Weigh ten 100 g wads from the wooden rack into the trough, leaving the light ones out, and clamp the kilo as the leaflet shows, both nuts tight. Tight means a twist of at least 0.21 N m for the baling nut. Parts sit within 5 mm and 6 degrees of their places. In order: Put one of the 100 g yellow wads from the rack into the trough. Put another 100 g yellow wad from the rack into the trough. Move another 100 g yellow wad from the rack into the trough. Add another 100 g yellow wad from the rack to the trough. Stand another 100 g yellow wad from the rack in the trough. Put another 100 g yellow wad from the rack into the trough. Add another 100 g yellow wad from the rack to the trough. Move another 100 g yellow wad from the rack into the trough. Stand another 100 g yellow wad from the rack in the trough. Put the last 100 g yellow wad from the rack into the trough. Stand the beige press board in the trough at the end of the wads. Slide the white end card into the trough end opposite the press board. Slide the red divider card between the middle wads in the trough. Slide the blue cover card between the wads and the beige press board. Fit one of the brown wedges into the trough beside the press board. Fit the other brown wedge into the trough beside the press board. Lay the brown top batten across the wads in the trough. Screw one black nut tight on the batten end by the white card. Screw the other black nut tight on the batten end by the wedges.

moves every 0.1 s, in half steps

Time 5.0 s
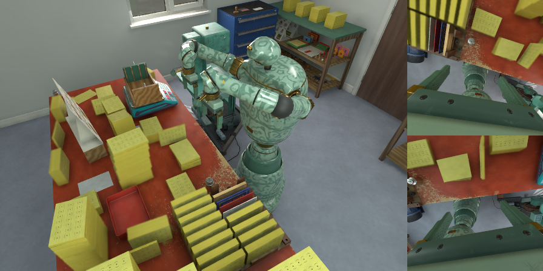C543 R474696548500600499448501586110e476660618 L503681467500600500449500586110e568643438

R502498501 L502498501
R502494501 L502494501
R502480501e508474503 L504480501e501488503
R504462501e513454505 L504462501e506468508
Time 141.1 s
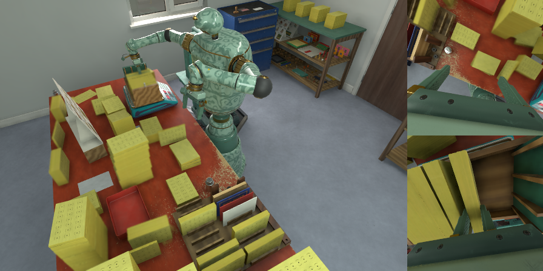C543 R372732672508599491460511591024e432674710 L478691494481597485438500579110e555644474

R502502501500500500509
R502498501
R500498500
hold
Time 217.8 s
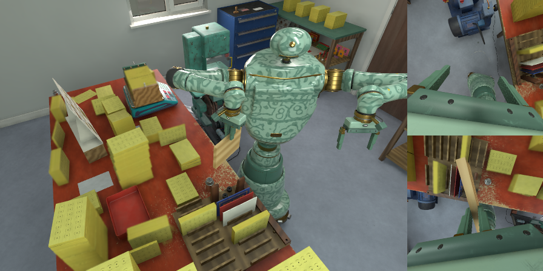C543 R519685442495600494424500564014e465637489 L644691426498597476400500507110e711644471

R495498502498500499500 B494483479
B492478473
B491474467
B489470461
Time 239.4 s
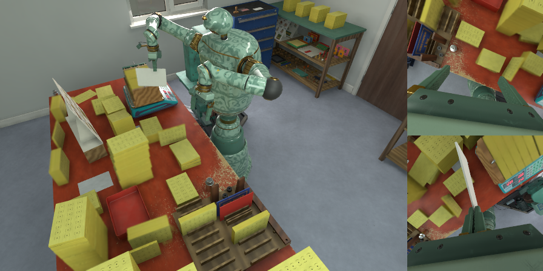C543 R419685597492600500499500600002e420635669 L488690491481597485440500580110e565644469

hold
hold
hold
R495500509500498500500
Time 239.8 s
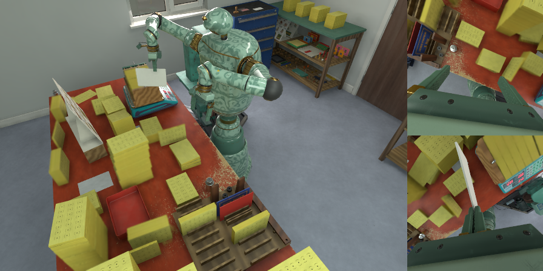C543 R419685597492600500498500600002e420635668 L488690491481597486440500580110e565644469

R472502537501486498500
R449504569502476494500
R436506586500470494500
R433506589502468494500
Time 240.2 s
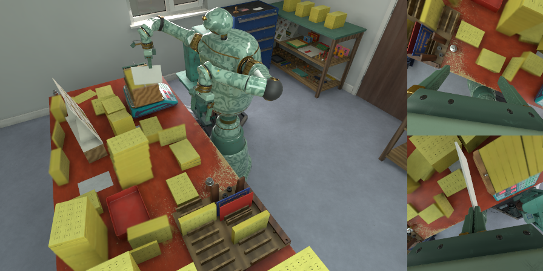C543 R408686611496600499480500598002e422643680 L488690491481597486440500580110e565644469

R432506587504470495500
R436506582504472495500
R451516563503476497500
R469526542503484499500
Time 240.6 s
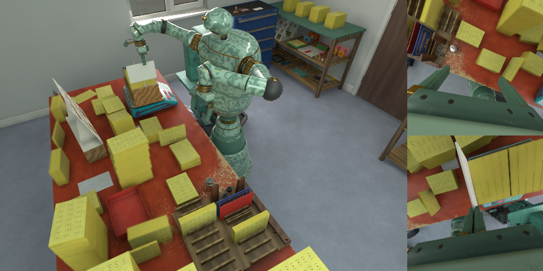C543 R396689626500600500462500592002e426651689 L488690491481597486440500580110e565644469

R485534520
R495536507499498502500
R502524501
R502508501
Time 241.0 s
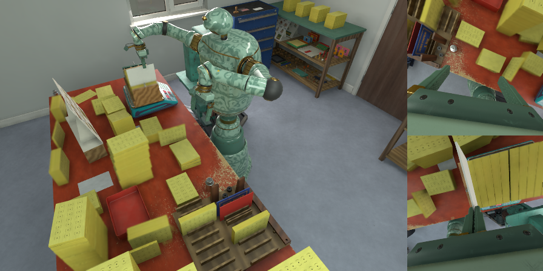C543 R395695628499600500460499592002e427655691 L488691491481597486440500580110e565644469

hold
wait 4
R501498503
hold
hold
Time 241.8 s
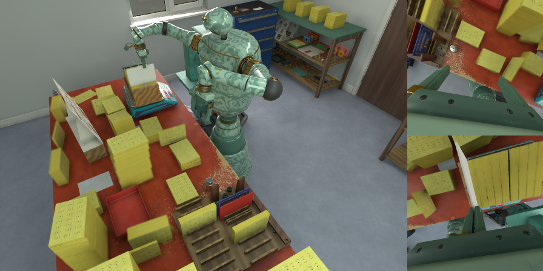C543 R395695628499600500460499592002e427655691 L488691491481597486440500580110e565644469

hold
R502502494
R504506489
R505508485501500498500
R505506487
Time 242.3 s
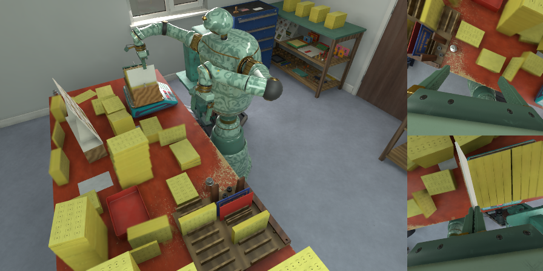C543 R395696626500600500460499592002e427654690 L488691491481597486440500580110e565644469

R503502492
R501502498
R502510501
R502518501
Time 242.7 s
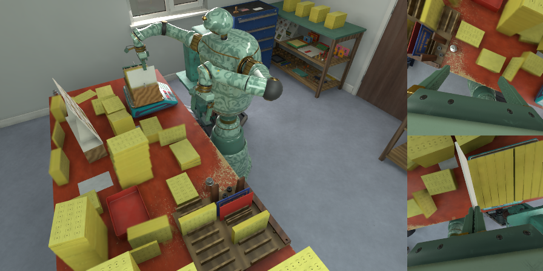C543 R395697625500600501460499592002e426654689 L488690491481597486440500580110e565644469

R500520500
R500520500
R502516501
hold
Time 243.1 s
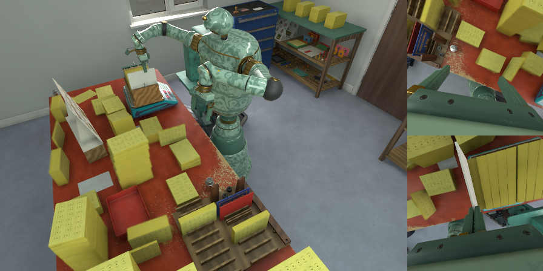C543 R395701625500600500460499592002e426655690 L488691491481597486440500580110e565644469

hold
hold
hold
R491500495
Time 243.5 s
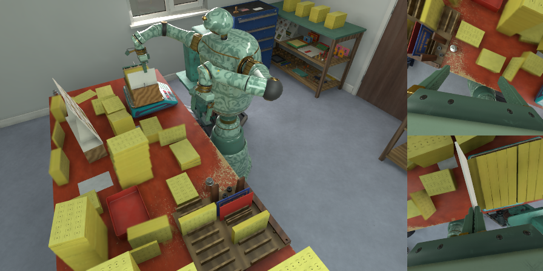C543 R395701625500600500460500592002e426656690 L488691491481597486440500580110e565644469

R484498490
R495498496
R516498503
R528498510
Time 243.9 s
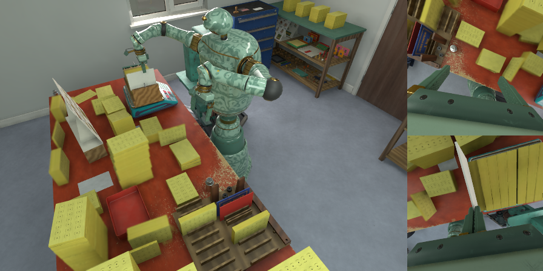C543 R395701624499600501460499592002e426655689 L488691491481597486440500580110e565644469

R526500509
R506500500
R486500491
R475500485
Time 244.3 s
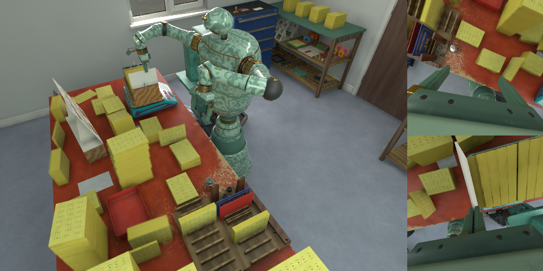C543 R396701625500600501460499592002e426655690 L488690491481597486440500580110e565644469

R479500486
R498500495
R518500504
R528500510
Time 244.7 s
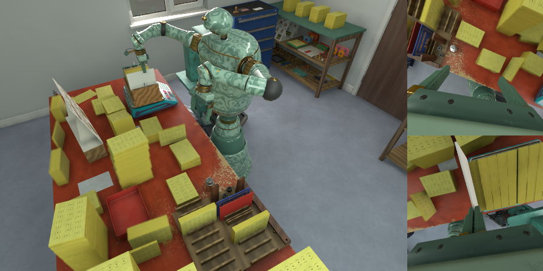C543 R395701624499600502460498592002e425655689 L488691491481597486440500580110e565644469

R526500509
R508500501
R490500492
R485502495
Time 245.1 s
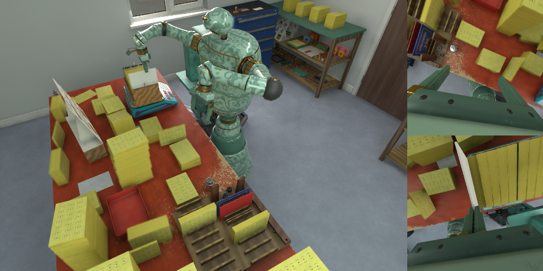C543 R397701625499600502460498592002e426655689 L488690491481597486440500580110e565644469

R491504501
R499504504
hold
hold
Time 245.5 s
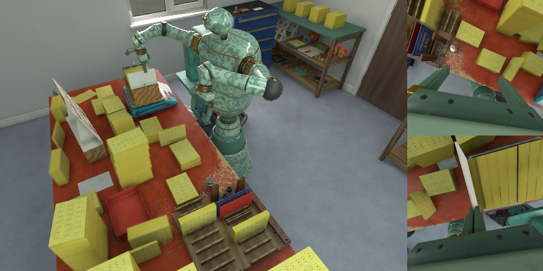C543 R395702625500600501460499592002e426656690 L488690491481597486440500580110e565644469

hold
hold
R502484501
R499470502
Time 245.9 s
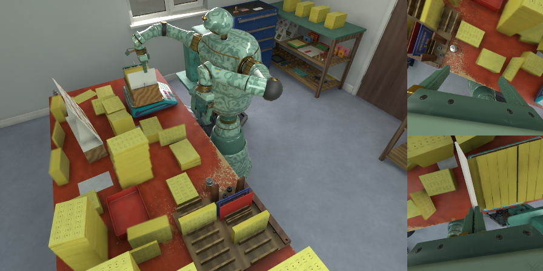C543 R396701625500600501460499592002e426655690 L488691491481597486440500580110e565644469

R497470508498500499500
R495478515
R495488513
hold
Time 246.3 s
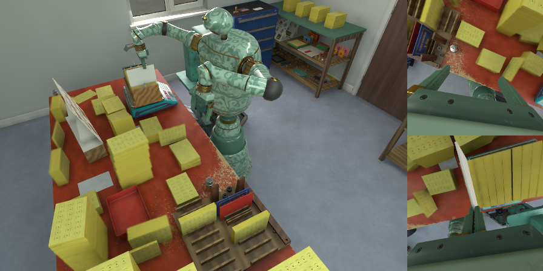C543 R395696627500600500460500592002e427655690 L488690491481597486440500580110e565644469

hold
hold
R500502513484502499500
R500506525467502497500
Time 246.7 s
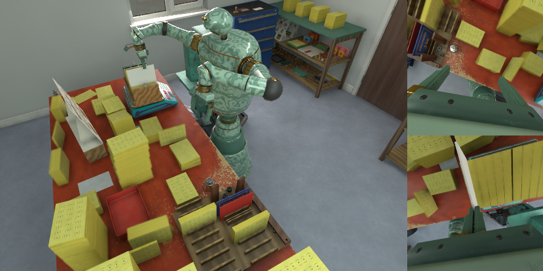C543 R395696627500600499460501592002e428656693 L488691491481597486440500580110e565644469

R500508532461502497500
R499510527465502496500
R499512515479502499500
R501514504492500499500
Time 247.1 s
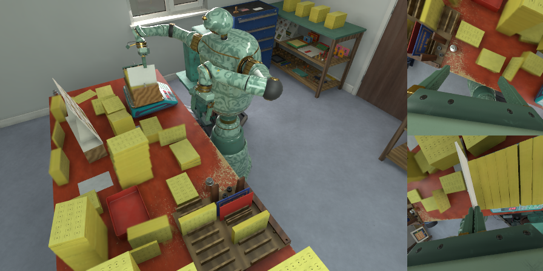C543 R394698633502596472462527589002e438664702 L488690491481597486440500580110e565644469

hold
R500502500
hold
hold
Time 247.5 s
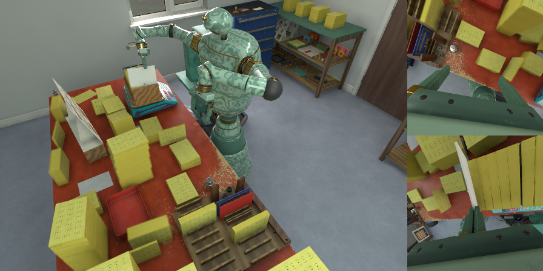C543 R394700633503596471462528588002e438664703 L488690491481597486440500580110e565644469

hold
R503500499
R503500497
hold
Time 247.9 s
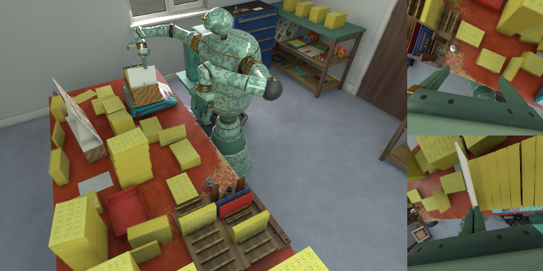C543 R394700633503596472462527588002e438664703 L488690491481597486440500580110e565644469

R501498498500500500500
R500502500
R500504500
R502506501
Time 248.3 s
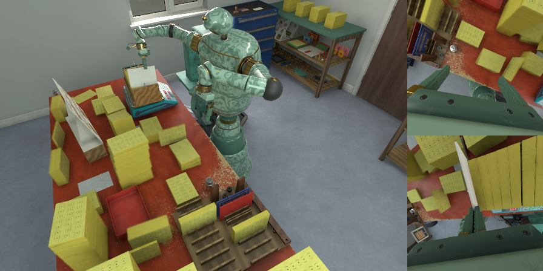C543 R394700633503596472462527588002e438664702 L488690491481597486440500580110e565644469

R502506501
hold
hold
R500500500
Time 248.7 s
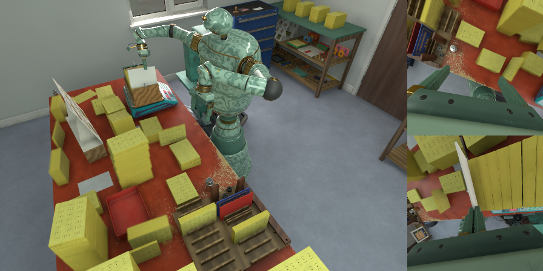C543 R395701633503596472462527588002e438664703 L488691491481597486440500580110e565644469

hold
hold
R503504491508500503500
R508510484515500505500
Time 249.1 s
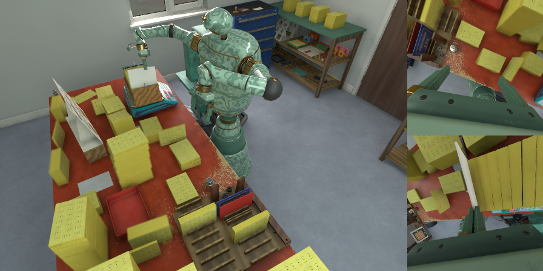C543 R395701632502597474461525589002e437664702 L488690491481597486440500580110e565644469

R508512482518500508500
R507512481516500508500
R506514483515500505500
R505514485513500505500
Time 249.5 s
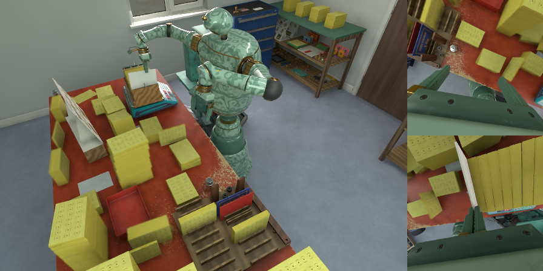C543 R396704628497599488460510591002e433661698 L488690491481597486440500580110e565644469

R507514486513500505500
R507512486513500505500
R503506491508500503500
R501500496502500501500
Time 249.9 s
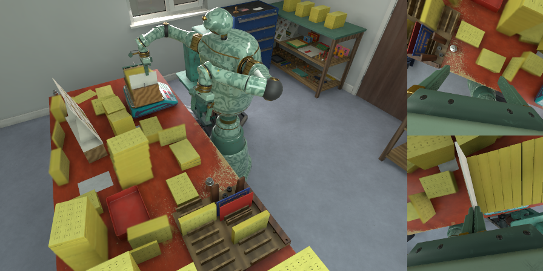C543 R397707626494600497460500592002e429659693 L488691491481597486440500580110e565644469

hold
hold
hold
hold
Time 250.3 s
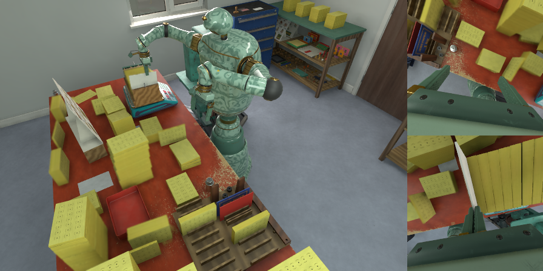C543 R397707626494600497460500592002e429659693 L488690491481597486440500580110e565644469

hold
R503528499495500507500
R504556499494500513500
R504564499494500511500
